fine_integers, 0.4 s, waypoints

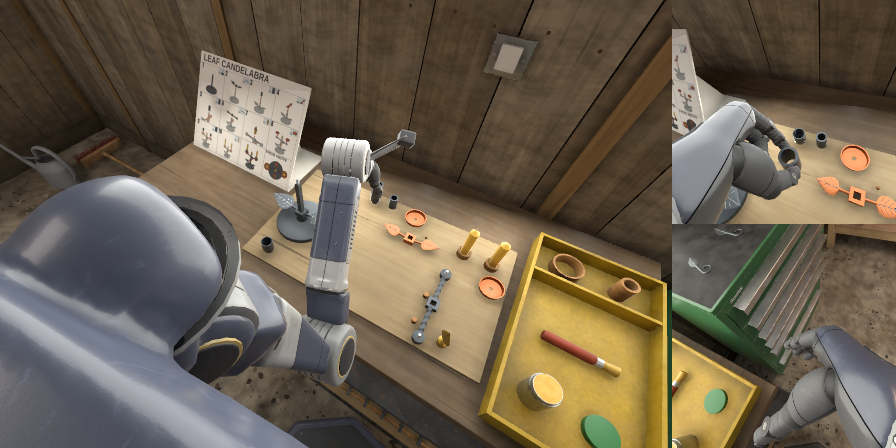R 288 -406 204, 51 47 -72, 33 -88 -34, 96, tips 15 -12 123, 21 106 124, 4 106 125, -13 107 122, -28 104 102. L 540 318 182, 32 -26 -91, -63 -78 0, 10, tips 16 -29 124, 16 -63 125, 6 -45 63, -10 -42 56, -22 -41 51. Base. Head 41 51. Camera 90 49 689, 47 41 -78, 66 -75 0
28790,-40649,20408,-25489,-2966,-8293,9600,1493,-1203,12306,2112,10564,12424,394,10633,12532,-1255,10668,12163,-2816,10435,10223,53970,31814,18160,27749,-9830,5933,1005,1575,-2885,12407,1588,-6321,12513,624,-4458,6298,-1039,-4212,5609,-2182,-4136,5100,0,0,0,7159,8983

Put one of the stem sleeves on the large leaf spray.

28782,-40638,20414,-25497,-2967,-8293,9600,1492,-1200,12307,2113,10562,12425,393,10631,12533,-1256,10666,12164,-2816,10434,10224,48629,40356,20510,28600,-7943,6130,0,1611,-3891,12108,1723,-5357,12222,620,-4460,6290,-1061,-4230,5591,-2136,-4139,5088,3,-4,-1,7145,8983
